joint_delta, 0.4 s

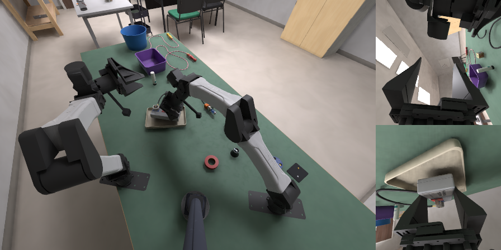R joints 50 59 39 54 68 -33, 402 169 837, 0 58 -82, -100 3 2, 59. L joints -29 -25 141 -23 22 56, 366 273 1060, 77 -63 -2, 31 41 -86, 75. Camera -87 12 1436, 59 10 -81, 16 -99 0

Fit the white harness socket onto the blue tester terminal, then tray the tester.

R501507533451500499490
